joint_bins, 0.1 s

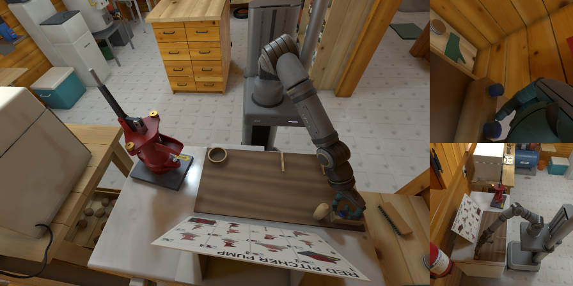R joints 7 46 34 90 -25 13 -31, 576 217 62, 23 -14 -96, 51 86 0, 18, tips 12 18 104, 13 61 105, 5 37 62. Torso joints 580. Base. Camera 846 -90 722, -61 -15 -78, -13 99 -9

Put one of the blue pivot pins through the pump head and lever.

128 128 128 128 128 128 128 32 128 130 128 128 126 128 128 128 128 128 128 128 128
